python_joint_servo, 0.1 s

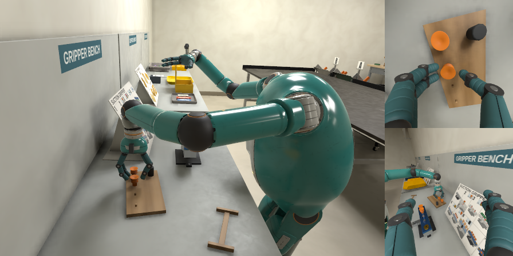R joints 53 59 9 79 -54 85 -140, 523 -285 378, 24 96 -13, 97 -24 3, 126, tips 0 -75 146, 12 74 147, -12 74 147. L joints 83 59 -69 84 -93 87 -128, 537 252 54, -1 2 -100, -99 -16 1, 38, tips 0 28 146, 12 -27 147, -12 -27 147. Torso joints 469. Base. Camera 222 1000 536, 15 -93 -35, -98 -18 5
right.servo_j([0.931, 1.023, 0.163, 1.374, -0.939, 1.486, -2.441])
right.gripper.move(0.126)
right.move_thumb(0.000, -0.075, 0.146)
right.move_index(0.012, 0.074, 0.147)
right.move_middle(-0.012, 0.074, 0.147)
left.servo_j([1.448, 1.024, -1.201, 1.469, -1.617, 1.516, -2.234])
left.gripper.move(0.038)
left.move_thumb(0.000, 0.028, 0.146)
left.move_index(0.012, -0.027, 0.147)
left.move_middle(-0.012, -0.027, 0.147)
torso.move(0.469)
base.move(0.000, 0.000, 0.000)

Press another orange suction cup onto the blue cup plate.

right.servo_j([0.935, 1.027, 0.166, 1.378, -0.937, 1.485, -2.438])
left.servo_j([1.460, 1.031, -1.235, 1.474, -1.608, 1.486, -2.232])
left.gripper.move(0.039)
torso.move(0.468)
